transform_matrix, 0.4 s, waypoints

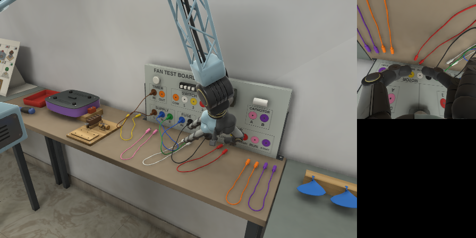R 643 -474 106, 49 -5 -87, 3 100 -4, 23, tips 0 -24 158, 30 124 157, 0 22 160, -30 125 157. Camera -171 -590 601, 84 29 -45, 34 -94 2
matrix: -0.870 0.034 0.493 0.643 0.009 0.999 -0.053 -0.474 -0.494 -0.041 -0.869 0.106; gripper: 0.023; thumb: 0.000 -0.024 0.158; index: 0.030 0.124 0.157; middle: 0.000 0.022 0.160; ring: -0.030 0.125 0.157

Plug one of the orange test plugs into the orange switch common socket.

matrix: -0.780 0.038 0.624 0.624 0.076 0.997 0.034 -0.569 -0.621 0.074 -0.780 0.085; thumb: 0.000 -0.025 0.159; index: 0.030 0.127 0.155; middle: 0.000 0.022 0.161; ring: -0.030 0.124 0.157
